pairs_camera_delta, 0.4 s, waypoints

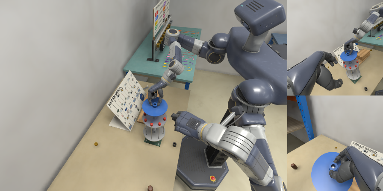R 65 48 882, 0 97 26, -100 -1 7, 13, tips 15 27 124, 15 66 125, 6 45 62, -10 43 56, -22 42 51. L 165 115 607, 6 35 94, 77 58 -26, 50, tips 14 -14 124, 24 -79 126, 6 -80 125, -10 -40 66, -21 -39 60. Base. Camera 1753, -4 -71 -71

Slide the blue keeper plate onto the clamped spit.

R: position x=+1 y=+25 z=+25 rotation rx=+0.0 ry=+0.1 rz=-0.1 grip=-13 thumb thumb_x=+2 thumb_y=+20 thumb_z=-6 index index_x=+4 index_y=-20 index_z=-7 middle middle_x=+0 middle_y=+0 middle_z=+0 ring ring_x=+0 ring_y=+0 ring_z=+0 little little_x=+1 little_y=-1 little_z=+0 | L: position x=+0 y=+0 z=+0 grip=-1 thumb thumb_x=+0 thumb_y=+0 thumb_z=+0 index index_x=+0 index_y=+0 index_z=+0 ring ring_x=+0 ring_y=+0 ring_z=+0 little little_x=+1 little_y=+0 little_z=-1 | base forward=+0 left=+0 turn_left=+0.0
